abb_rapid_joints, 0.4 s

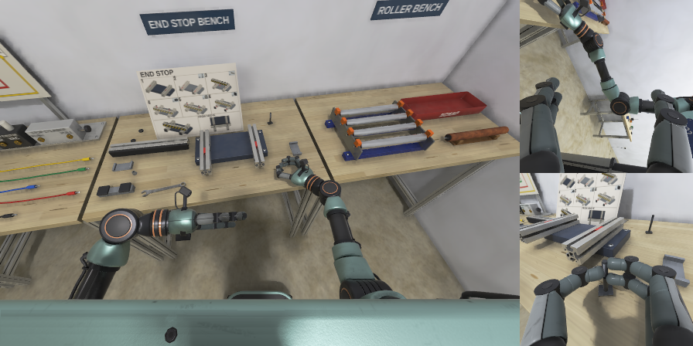R joints 7 0 78 76 -40 7, 627 -87 910, 75 63 -22, 64 -77 0, 1, tips 0 -11 129, 12 8 131, -12 7 131. L joints -23 25 136 91 -69 96, 317 63 1077, 16 -96 -24, -30 -28 91, 126, tips 0 75 145, 12 -74 147, -12 -74 147. Torso joints 787. Base. Head 0 54. Camera 125 0 1539, 58 0 -81, 0 -100 0
T_ROB_R: MoveAbsJ [7.1,-0.4,77.6,75.9,-40.1,7.0], vmax, fine, tool0;
T_ROB_R: g_MoveTo 1.4;
T_ROB_R: Set_thumb [0.0,-11.1,128.7];
T_ROB_R: Set_index [11.5,8.0,130.8];
T_ROB_R: Set_middle [-11.5,6.9,130.6];
T_ROB_L: MoveAbsJ [-23.2,25.4,135.8,91.0,-69.0,96.5], vmax, fine, tool0;
T_ROB_L: g_MoveTo 126.1;
T_ROB_L: Set_thumb [0.0,75.1,145.5];
T_ROB_L: Set_index [11.5,-74.0,146.6];
T_ROB_L: Set_middle [-11.5,-74.0,146.6];
Set_torso [787.2];
Set_base [0.0,0.0,0.0];
Set_head [-0.1,54.3];

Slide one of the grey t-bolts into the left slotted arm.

T_ROB_R: MoveAbsJ [-0.5,2.0,90.7,75.8,-54.3,10.0], vmax, fine, tool0;
T_ROB_R: g_MoveTo 0.0;
T_ROB_R: Set_thumb [0.0,-2.9,124.7];
T_ROB_R: Set_index [11.5,0.8,126.5];
T_ROB_R: Set_middle [-11.5,0.0,127.1];
T_ROB_L: Set_thumb [0.0,75.2,145.4];
T_ROB_L: Set_index [11.5,-74.1,146.5];
T_ROB_L: Set_middle [-11.5,-74.1,146.5];
Set_base [-0.3,0.1,0.0];
Set_head [-0.2,54.3];
